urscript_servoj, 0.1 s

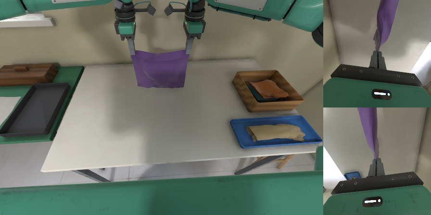R joints 109 28 -102 80 -73 90 -40, 669 -144 257, -1 1 -100, 100 1 -1, 2. L joints 114 20 -111 77 115 -84 -38, 672 92 259, 0 -1 -100, -100 -1 0, 3. Torso joints 571. Head -3 53. Camera 131 -4 573, 60 -3 -80, -5 -100 0
servoj([1.8949, 0.4866, -1.7752, 1.4011, -1.2750, 1.5683, -0.6926]) # right
rq_move(249) # right
servoj([1.9901, 0.3546, -1.9328, 1.3475, 2.0015, -1.4591, -0.6635]) # left
rq_move(249) # left
set_torso([0.571])
set_head([-0.0496, 0.9227])

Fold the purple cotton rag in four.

servoj([1.8951, 0.4870, -1.7752, 1.4021, -1.2755, 1.5678, -0.6920]) # right
rq_move(252) # right
servoj([1.9903, 0.3547, -1.9327, 1.3479, 2.0014, -1.4590, -0.6643]) # left
rq_move(255) # left
